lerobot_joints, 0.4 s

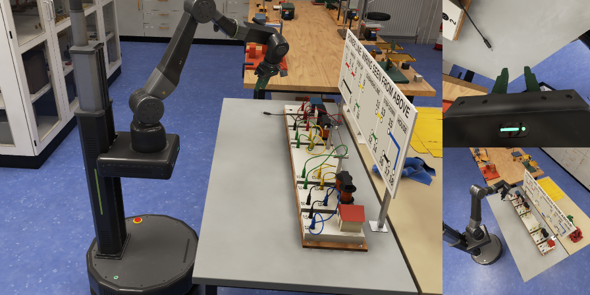R joints -30 39 66 21 82 69, 521 284 177, -27 26 -93, -69 -72 0, 30. Torso joints 425. Base. Camera 452 -1514 854, -5 87 -49, 100 7 2
{"j1.pos": -29.6, "j2.pos": 39.4, "j3.pos": 65.6, "j4.pos": 21.3, "j5.pos": 82.1, "j6.pos": 68.9, "grip.pos": 28, "t1.pos": 424.9, "forward.pos": 0.0, "left.pos": 0.0, "turn_left.pos": 0.0}

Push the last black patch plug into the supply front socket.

{"j1.pos": -28.7, "j2.pos": 40.2, "j3.pos": 64.8, "j4.pos": 23.8, "j5.pos": 83.7, "j6.pos": 67.9, "grip.pos": 28, "t1.pos": 425.0, "forward.pos": 0.0, "left.pos": -0.1, "turn_left.pos": 0.0}
